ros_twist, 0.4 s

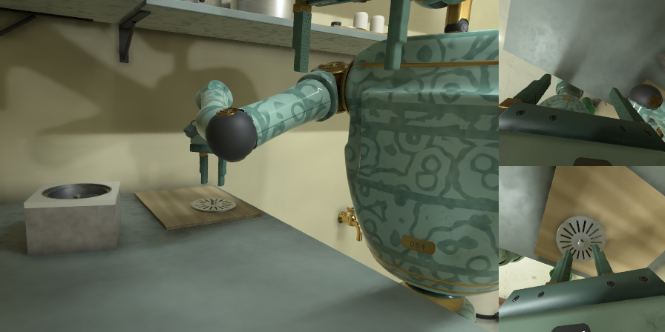R 215 -500 901, -1 0 -100, 36 -93 0, 38. L 434 -35 1164, 0 0 -100, 0 -100 0, 110. Camera 852 192 1116, -73 -65 -18, -67 74 4

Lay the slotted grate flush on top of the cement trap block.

right_twist: {linear: {x: -0.007, y: 0.002, z: -0.037}, angular: {x: 0.00, y: -0.01, z: -0.05}}
right_gripper: {position: 0.038}
left_twist: {linear: {x: 0.000, y: 0.000, z: 0.000}, angular: {x: 0.00, y: 0.00, z: 0.00}}
left_gripper: {position: 0.110}
